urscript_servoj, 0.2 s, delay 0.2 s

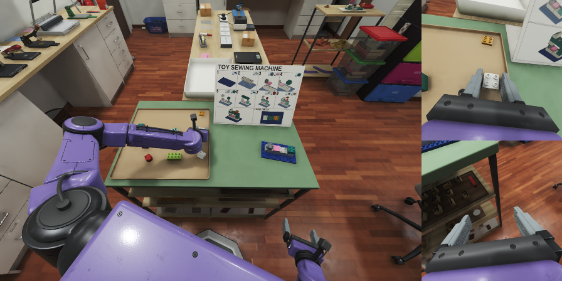R joints 130 135 -14 131 147 -44 -90, 336 -260 719, 82 0 -57, 0 -100 0, 94. L joints 70 58 76 109 -13 72 81, 588 280 804, 79 20 -58, 24 -97 0, 41. Torso joints 725. Base. Head 23 54. Camera 118 29 1432, 54 23 -81, 39 -92 0
servoj([2.2630, 2.3531, -0.2509, 2.2833, 2.5736, -0.7611, -1.5747]) # right
rq_move(0) # right
servoj([1.2255, 1.0076, 1.3333, 1.8975, -0.2316, 1.2561, 1.4127]) # left
rq_move(143) # left
set_torso([0.725])
set_base([0.000, 0.000, 0.0000])
set_head([0.4012, 0.9377])

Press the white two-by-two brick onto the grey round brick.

servoj([1.2288, 1.0107, 1.3329, 1.9043, -0.2304, 1.2608, 1.4093]) # left
rq_move(252) # left
set_base([0.000, 0.000, 0.0003])
